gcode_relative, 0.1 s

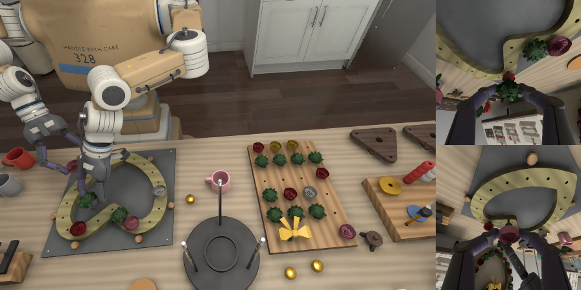R 466 -48 140, 46 32 -83, -57 82 0, 30, tips 0 -22 145, 0 24 146. L 563 11 120, 40 -39 -83, 70 71 0, 30, tips 0 23 145, 0 -23 146. Base. Camera 832 326 655, -62 4 -79, 8 100 -1

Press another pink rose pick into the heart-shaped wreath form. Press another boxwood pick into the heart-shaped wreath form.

T1 G91 G1 X0.3 Y0.2 Z-0.2 A0.0 B0.0 C0.0 S15.0
T2 G91 G1 X0.6 Y0.3 Z-0.4 A0.0 B0.0 C0.0 S14.9
M100 (base) 0.2 -9.5 0.0
